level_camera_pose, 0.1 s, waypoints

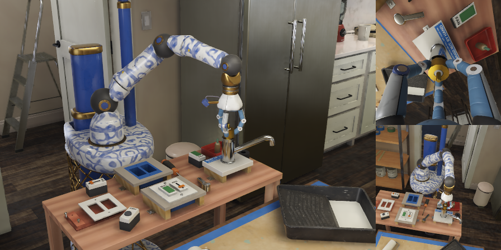R 149 614 1505, -1 100 1, 41 0 91, 34, tips 0 -25 147, 22 12 146, -21 13 146. Base. Camera 787, 0 36 93, 100 1 0
R537653626499600501541500591034t500500500i500500500m500500500 B500500500

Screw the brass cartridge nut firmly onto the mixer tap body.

R537653627499600501590500543019t500533480i462479471m538477470
